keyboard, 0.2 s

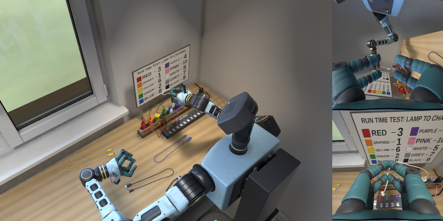R 23 985 1131, -58 34 74, 79 2 62, 0, tips 19 -3 132, 19 7 133, -19 6 133, -19 -6 133. L -152 1038 735, 91 -1 41, 8 98 -16, 23, tips 19 19 109, 19 -20 109, -19 -19 109, -19 20 109. Base. Camera 1294, -1 70 71, 100 2 0

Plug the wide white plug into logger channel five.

R> d19 r3 s11 i1 q10 j1
